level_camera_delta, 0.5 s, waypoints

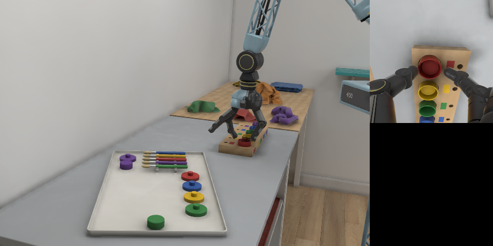R 241 434 1515, 0 100 2, -94 -1 35, 48, tips 0 -37 176, 30 120 161, 0 35 178, -30 121 161. Base. Camera 510, 1 25 97, 100 -4 0

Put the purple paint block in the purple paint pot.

R321490408499523500504t500498500i500506496m500502500r500501499 B500500500
